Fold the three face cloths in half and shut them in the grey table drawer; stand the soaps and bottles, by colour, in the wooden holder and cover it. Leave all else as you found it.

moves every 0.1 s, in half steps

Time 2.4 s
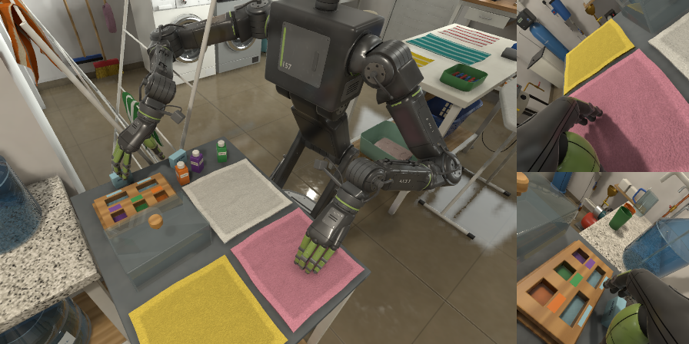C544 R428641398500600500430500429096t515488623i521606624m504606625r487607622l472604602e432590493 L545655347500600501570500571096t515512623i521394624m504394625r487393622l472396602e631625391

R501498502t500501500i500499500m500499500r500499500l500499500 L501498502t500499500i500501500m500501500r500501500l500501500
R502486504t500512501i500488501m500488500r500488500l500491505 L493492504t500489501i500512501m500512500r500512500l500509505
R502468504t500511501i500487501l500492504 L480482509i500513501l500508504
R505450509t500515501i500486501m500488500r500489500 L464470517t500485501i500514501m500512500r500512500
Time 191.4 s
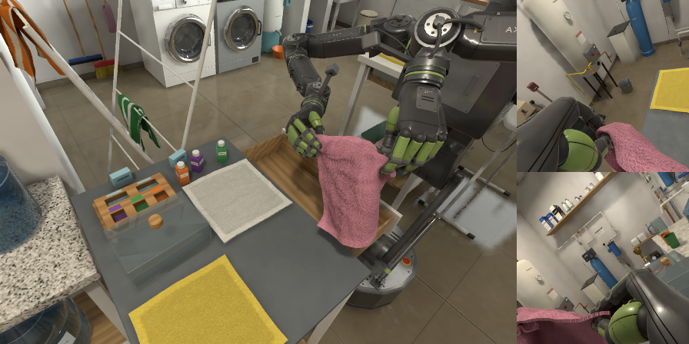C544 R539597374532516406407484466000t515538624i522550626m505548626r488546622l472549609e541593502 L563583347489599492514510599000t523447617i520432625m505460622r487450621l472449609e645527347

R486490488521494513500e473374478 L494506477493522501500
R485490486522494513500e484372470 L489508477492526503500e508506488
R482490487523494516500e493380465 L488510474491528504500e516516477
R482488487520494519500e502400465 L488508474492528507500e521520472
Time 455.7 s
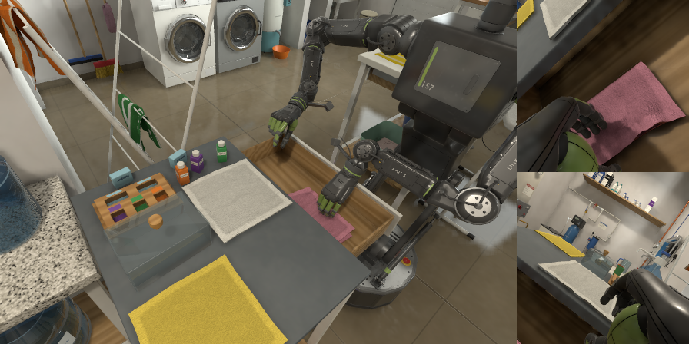C544 R527646437472582449448443436028t515517624i515576625m506544574r490541566l479539560e568592546 L573681406514598510580482558050t515486624i521421625m504420625r488419622l472418609e645631364

L503510499
L503508499
L502504501
hold
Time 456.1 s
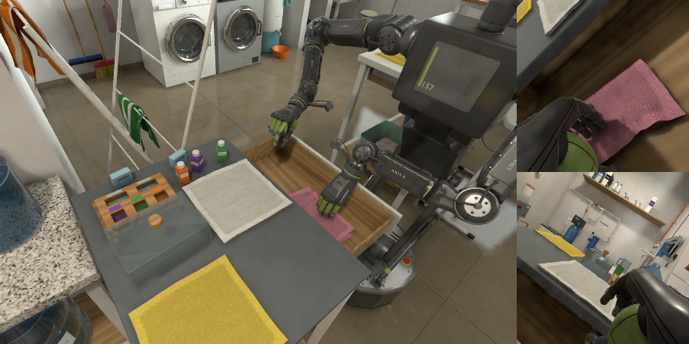C544 R527646437472582449448443436028t515517624i515576625m506544574r490541566l479539560e568592546 L573684406514598510580482558050t515486624i521421625m504420625r488419622l472418609e646632365

hold
L503498499
hold
L503500499
hold
L503502499
hold
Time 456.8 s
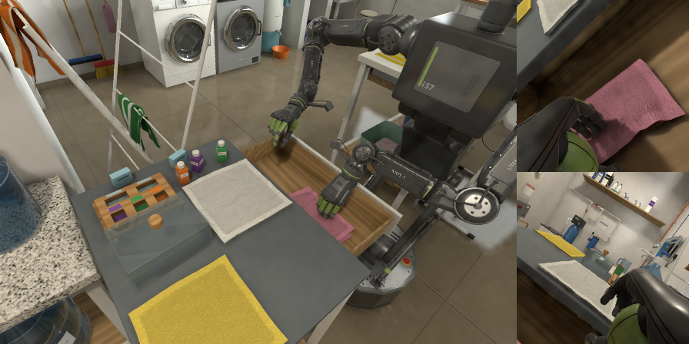C544 R527646437472582449448443436028t515517624i515576625m506544574r490541566l479539560e568592546 L573684406514598510580482558050t515486624i521421625m504420625r488419622l472418609e646632365

L503502499
hold
hold
hold
L502500501
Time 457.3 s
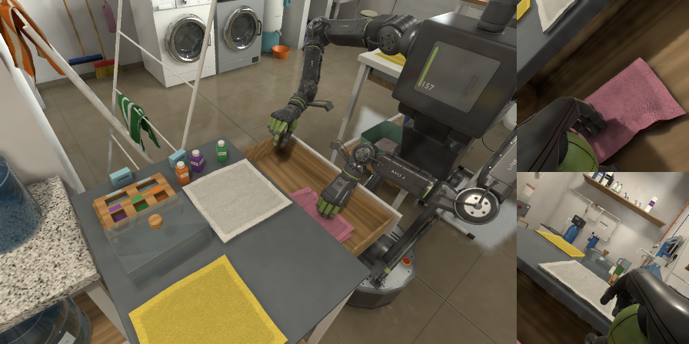C544 R527646437472582449448443436028t515517624i515576625m506544574r490541566l479539560e568592546 L573685406514598510580482558050t515486624i521421625m504420625r488419622l472418609e646632365

L502504501
L502506501
L503504499
L503502499
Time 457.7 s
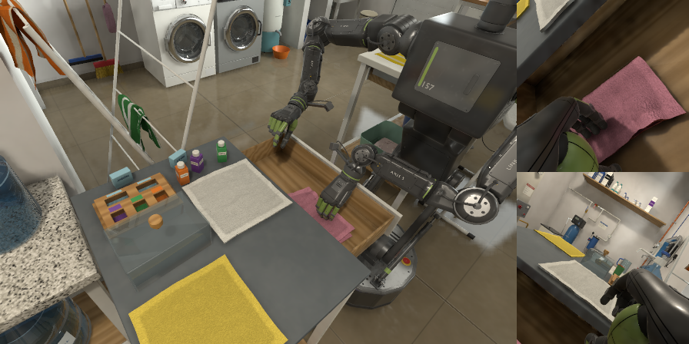C544 R527646437472582449448443436028t515517624i515576625m506544574r490541566l479539560e568592546 L573686406514598510580482558050t515486624i521421625m504421625r488419622l472418609e646632366

L503502499
R503498499
hold
Li501500500
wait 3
L501500498t500512500i500487500m499487500r500489500l500490499
L500500496t500523499i500472498m499472499r500478500l500481495
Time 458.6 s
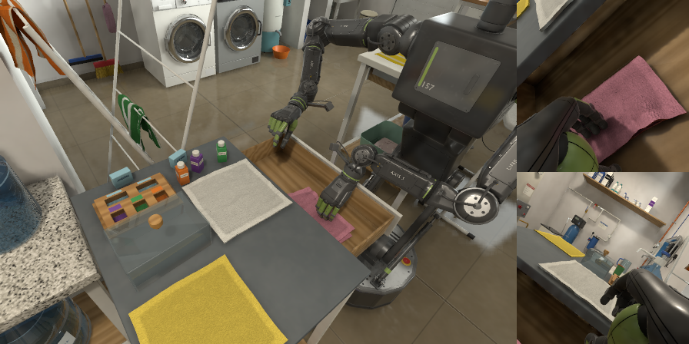C544 R527646437472582449448443436028t515517624i515576625m506544574r490541566l479539560e568592546 L573686406514598510580483558050t515486624i521421625m504421625r488419622l472418609e646632366

L496500489499500502500t500524499i500469497m499466498r500479500l500480494
L495502484t500517498i500475494m499469496
L494502481499498502500i501485494m499478496r500492499l500494497
L493502479i501493496
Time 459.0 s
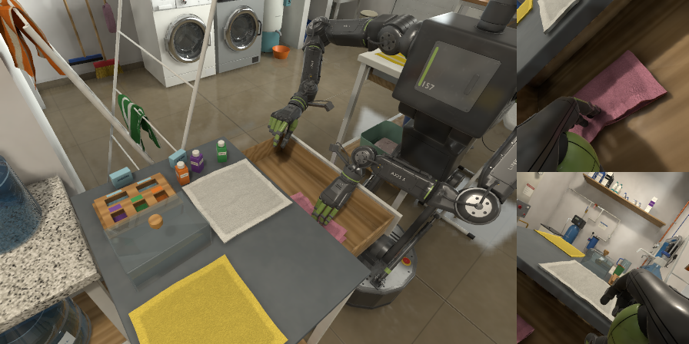C544 R527646437472582449448443436028t515517624i515576625m506544574r490541566l479539560e568592546 L571686404512599509580485558096t515512623i521389622m504384623r488396622l472397603e646632365

L492500480499498502500i501496498m500495499
L492500480i500499499m500501500
L494500481499498502500i500500499m500504501
L494498481i500501500m500506502
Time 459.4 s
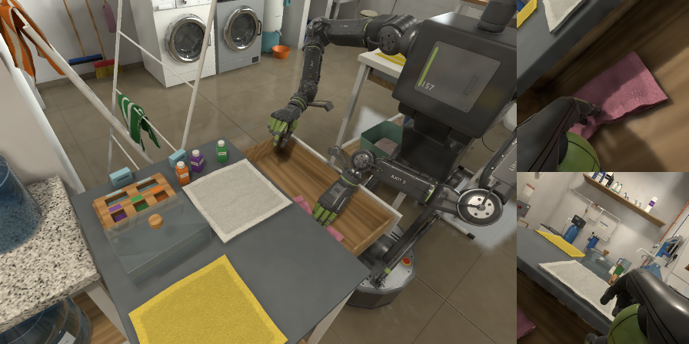C544 R527646437472582449448443436028t515517624i515576625m506544574r490541566l479539560e568592546 L569686400511599508580486559096t515513623i521390622m504382622r488393621l472396602e646631363

L493498483499498502500m500507502
L493500483i500500499m500507502
L493500483498500504500m500507501
L494498481496498503500m499505501
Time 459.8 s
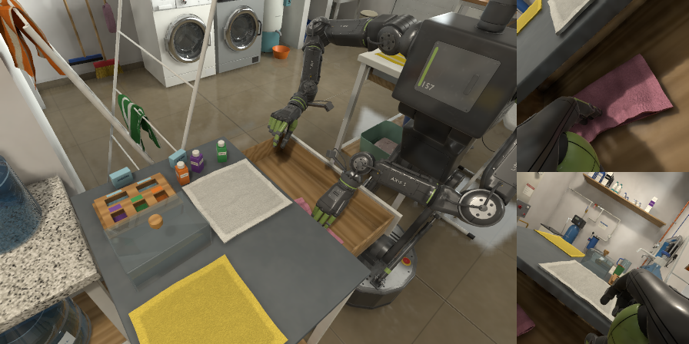C544 R527646437472582449448443436028t515517624i515576625m506544574r490541566l479539560e568592546 L567686396509599507580489560096t515512623i521395624m504391624r488393621l472396602e646631362

L494500481m499504501
L493500483499498502500
L493498483i501496498m500502501
L493498483499500502500
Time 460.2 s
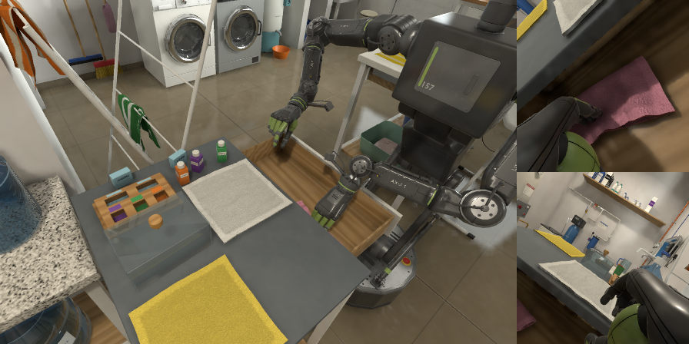C544 R527646437472582449448443436028t515517624i515576625m506544574r490541566l479539560e568592546 L565686392508600506579490561096t515512623i521395624m504395625r488393621l472396602e646630362

L493498483498498504500
L493500483i500498499m500499500
L493500483499498502500i500499500m500498500
L495498484498500504500
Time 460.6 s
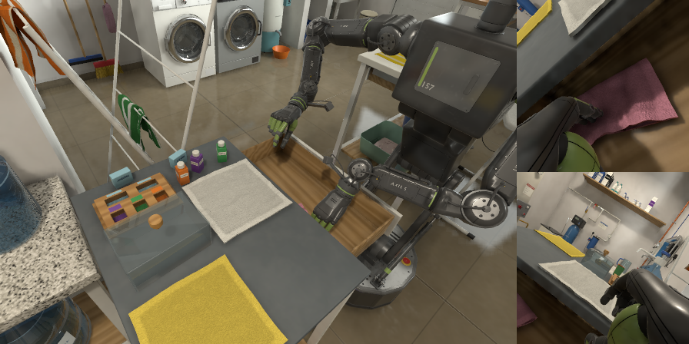C544 R527646437472582449448443436028t515517624i515576625m506544574r490541566l479539560e568592546 L563686388506600505578492562096t515512623i521396625m504396626r488393621l472396602e646629361

L495500484m500497499
L496500489499500502500
L498498495
hold
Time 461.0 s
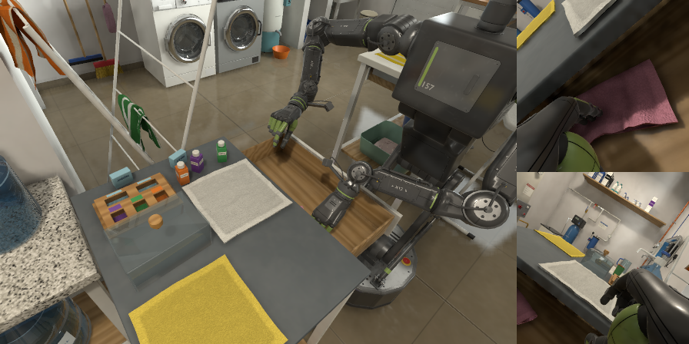C544 R527646437472582449448443436028t515517624i515576625m506544574r490541566l479539560e568592546 L562687386505600504578494562096t515512623i521394624m504394625r488393621l472396602e646629360

L501498498
hold
hold
hold
hold
hold
hold
hold
Lm500500501
hold
hold
hold
hold
hold
Lm500500499
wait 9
Lm499500501
hold
hold
hold
hold
hold
Lm500500499
hold
hold
hold
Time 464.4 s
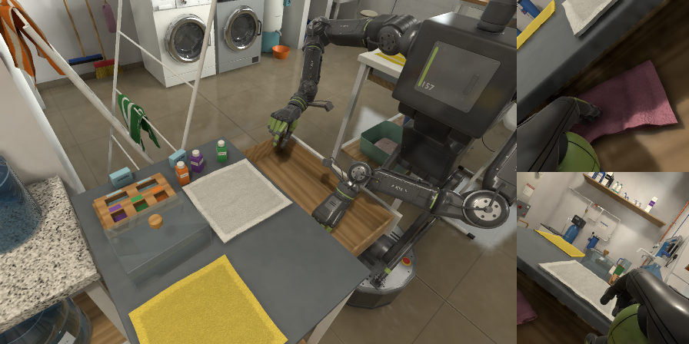C544 R527646437472582449448443436028t515517624i515576625m506544574r490541566l479539560e568592546 L562687386504600504578494562096t515513623i521394624m504394626r488393621l472396602e646629360

Lm501500500
hold
hold
Lm500500501
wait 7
Lm500500499
hold
hold
hold
hold
L502498501500498500500
hold
L500500500500496500500m499500501
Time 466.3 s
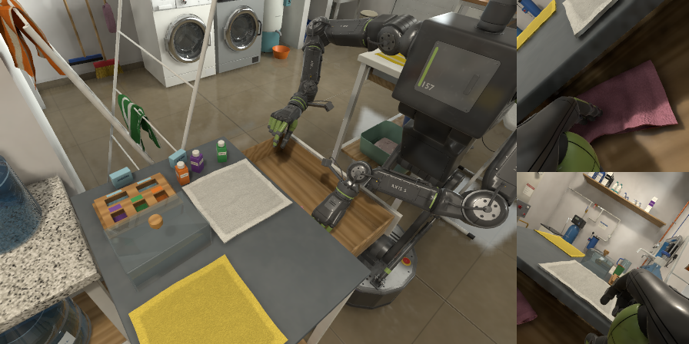C544 R527646437472582449448443436028t515517624i515576625m506544574r490541566l479539560e568592546 L561687386505600504578494562096t515513623i521394624m504393625r488393621l472396602e646629361

L499502502499492502500
L499504502499490502500
L497504501500490500500
L497502501500490500500
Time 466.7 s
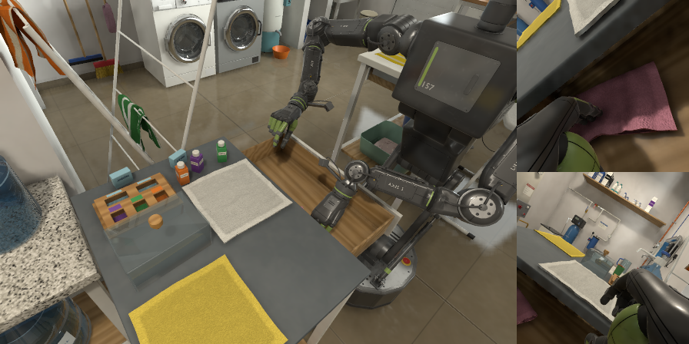C544 R527646437472582449448443436028t515517624i515576625m506544574r490541566l479539560e568592546 L560687386503600503574495567096t515513623i521395624m504394626r488393621l472396602e645630363

L497502501500490500500
L497502501500490500500m501500500
L497502501500490500500
L497502501500490500500
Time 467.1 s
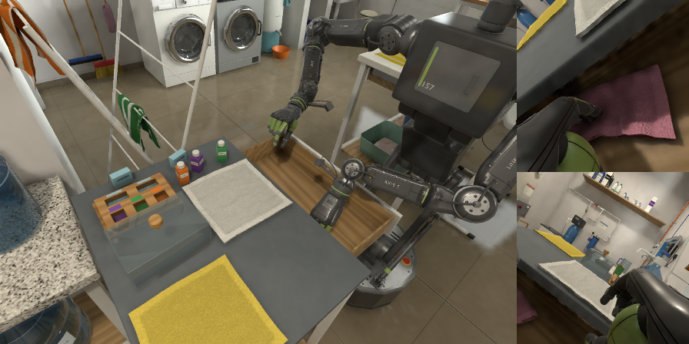C544 R527646437472582449448443436028t515517624i515576625m506544574r490541566l479539560e568592546 L559687387503600503568496573096t515513623i521395624m504394625r488393621l472396602e643630366

L497502501500490500500i499499500
L497500501500490500500m500499500
L497500501500490500500
L497502501500490500500
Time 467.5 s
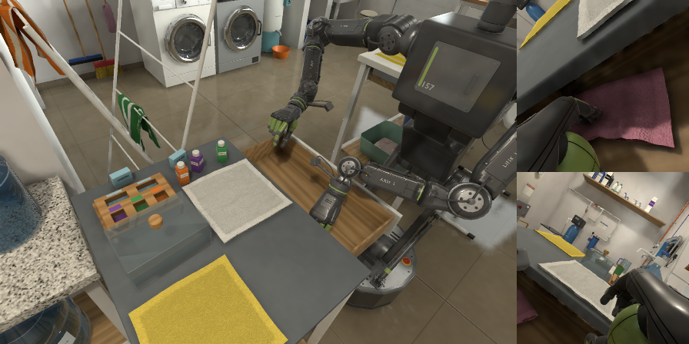C544 R527646437472582449448443436028t515517624i515576625m506544574r490541566l479539560e568592546 L558687387502600502563497578096t515513623i521395625m504395625r488393621l472396602e641631368

L497502501500490500500m500498499
L497502501500490500500i500498499m501498500
L498500499500492500500i501497499
L498500499502494501500
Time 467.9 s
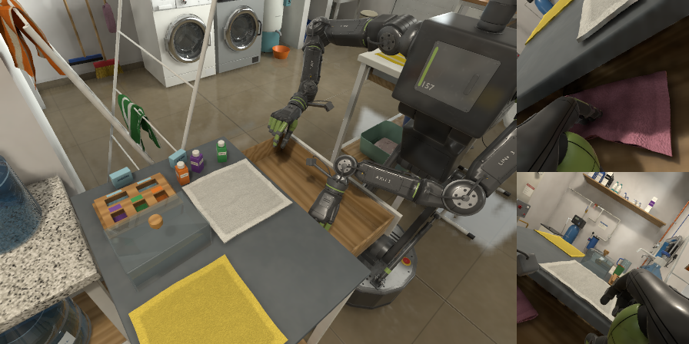C544 R527646437472582449448443436028t515517624i515576625m506544574r490541566l479539560e568592546 L557688387501600501557498582096t515513623i520396625m504394625r488393621l472396602e639631371

hold
Lm500499500
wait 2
L504492500500500500500
L505484503
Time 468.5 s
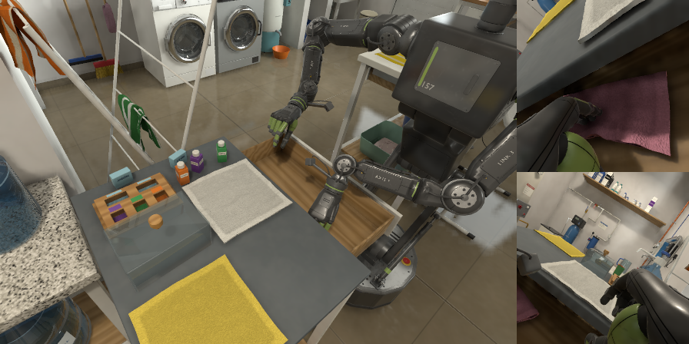C544 R527646437472582449448443436028t515517624i515576625m506544574r490541566l479539560e568592546 L557688388501600502556498583096t515513623i521393624m504393625r488393621l472396602e639631371

L506482505501504498500i500501500
L506482510503508499500m500501500
L505486516503510499500
L504490524501512498500
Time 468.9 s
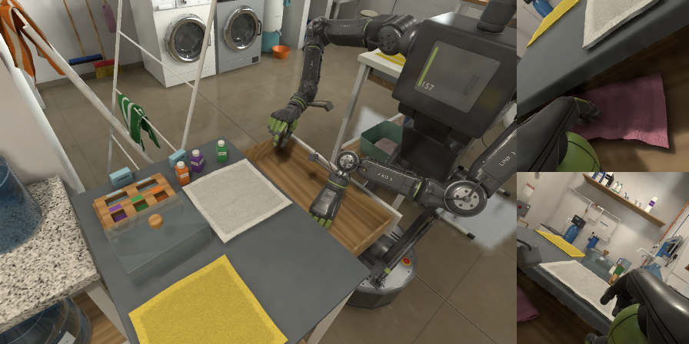C544 R527646437472582449448443436028t515517624i515576625m506544574r490541566l479539560e568592546 L558684390502600503560497580096t515513623i521394624m504393625r488393621l472396602e640631370

L501492530501514498500
L498494535503516499500
L497496537503516499500
L498496535501514498500
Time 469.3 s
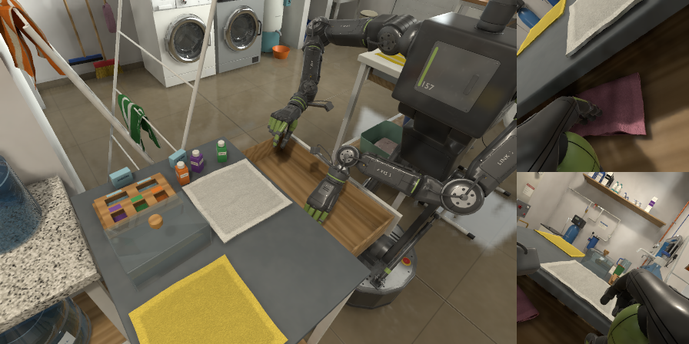C544 R527646437472582449448443436028t515517624i515576625m506544574r490541566l479539560e568592546 L557683396503600503567495574096t515513623i521394624m504393625r488393621l472396602e639631372

L496498534501514498500e483488503
L495502533500516500500e478480496
L496506527500514500500e482482496
L497508519502512501500e488488496
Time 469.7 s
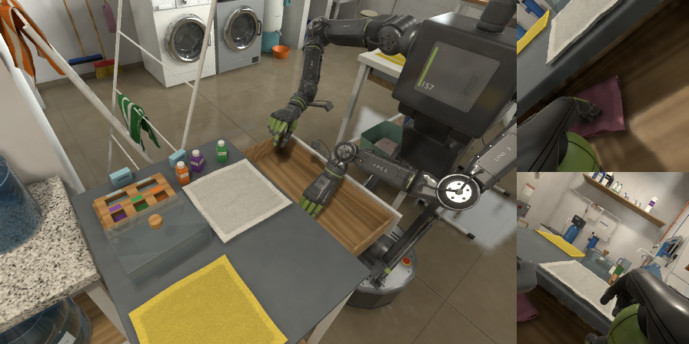C544 R527646437472582449448443436028t515517624i515576625m506544574r490541566l479539560e568592546 L556684404504600503576495565096t515513623i521394624m504393625r488393621l472396602e635628372

L502512510502508501500e493492496
L502514501e495494497
hold
L503500499
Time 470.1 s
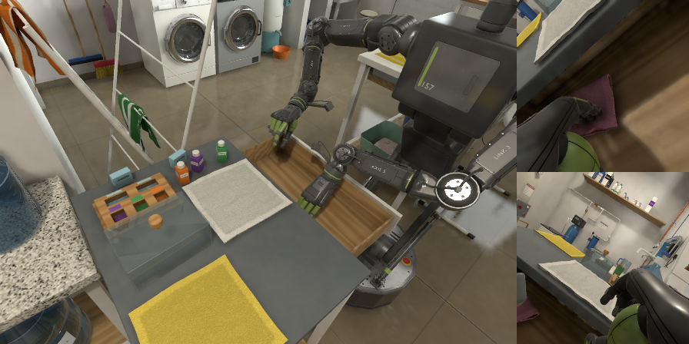C544 R527646437472582449448443436028t515517624i515576625m506544574r490541566l479539560e568592546 L556687405504600503578495562096t515513623i521394624m504393625r488393621l472396602e634626371

hold
hold
Lm499500500
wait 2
L503500499
hold
L503500499
L503502499
